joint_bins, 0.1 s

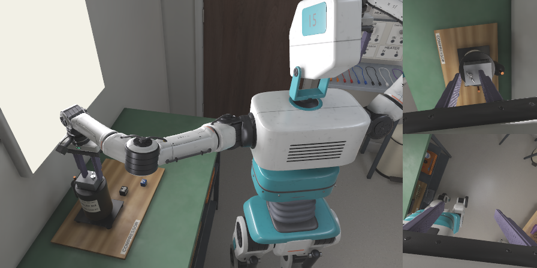R joints -13 141 58 96 -33 108 -130, 306 -214 535, 0 0 -100, 0 -100 0, 128. L joints 67 128 -76 84 -76 87 121, 101 714 245, 0 0 -100, 30 96 0, 46. Torso joints 396. Base. Camera -724 406 1090, 76 -8 -64, -10 -99 0

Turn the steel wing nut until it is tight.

128 128 128 128 128 128 128 255 124 128 128 128 131 125 156 67 128 128 128 128
